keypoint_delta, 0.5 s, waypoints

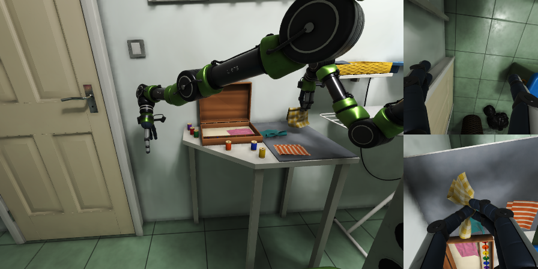R 508 268 946, 0 100 3, 2 3 -100, 0, tips 0 -5 146, 12 5 147, -12 6 148. L -259 382 827, 0 100 0, 7 0 -100, 126, tips 0 75 145, 12 -74 147, -12 -74 147. Base. Camera 1200, -1 39 92, 100 4 0

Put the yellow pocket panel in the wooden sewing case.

R516537488503502482501497473t500532478i500475485m500474485 L500500500500500500500500500 B500500500
